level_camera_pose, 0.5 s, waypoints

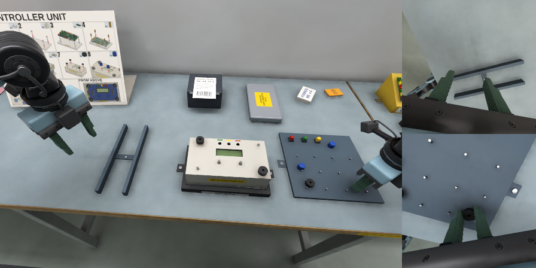R 408 469 225, 0 100 0, 89 0 47, 21. L -294 375 296, 0 100 -1, 54 1 84, 55. Base. Head 4 50. Camera 1292, 0 77 64, 100 0 0
R602617306500600500589500547021 L427594324500600499554501584055 B500500500 E500500

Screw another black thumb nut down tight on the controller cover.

R602615306500600500589500547000 L427594324500600499555501584055
